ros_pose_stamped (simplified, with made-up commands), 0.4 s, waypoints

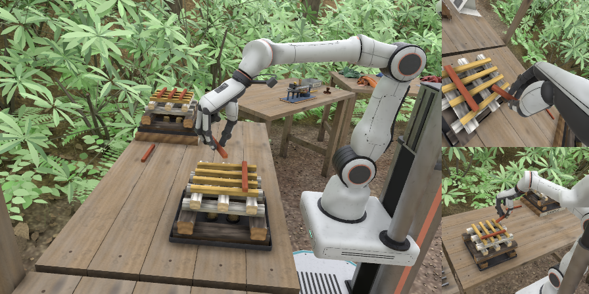R 525 73 206, -3 -1 -100, 92 40 -3, 10, tips 21 50 176, 34 82 178, 9 81 178, -14 60 79, -31 59 72. Base. Camera 493 952 600, 2 -91 -42, -100 -5 6
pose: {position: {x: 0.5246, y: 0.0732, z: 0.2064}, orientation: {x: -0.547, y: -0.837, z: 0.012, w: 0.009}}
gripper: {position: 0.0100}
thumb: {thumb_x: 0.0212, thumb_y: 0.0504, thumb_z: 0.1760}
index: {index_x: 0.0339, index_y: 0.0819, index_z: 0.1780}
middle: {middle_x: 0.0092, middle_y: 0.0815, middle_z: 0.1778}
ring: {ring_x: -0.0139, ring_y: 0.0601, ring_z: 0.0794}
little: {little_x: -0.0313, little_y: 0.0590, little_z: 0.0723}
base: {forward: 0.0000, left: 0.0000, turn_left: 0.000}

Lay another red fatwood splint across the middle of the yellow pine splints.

pose: {position: {x: 0.4995, y: 0.1532, z: 0.2212}, orientation: {x: -0.654, y: -0.757, z: 0.009, w: 0.009}}
gripper: {position: 0.0000}
thumb: {thumb_x: 0.0224, thumb_y: 0.0573, thumb_z: 0.1735}
index: {index_x: 0.0327, index_y: 0.0783, index_z: 0.1769}
middle: {middle_x: 0.0089, middle_y: 0.0781, middle_z: 0.1764}
ring: {ring_x: -0.0140, ring_y: 0.0604, ring_z: 0.0790}
little: {little_x: -0.0303, little_y: 0.0591, little_z: 0.0729}
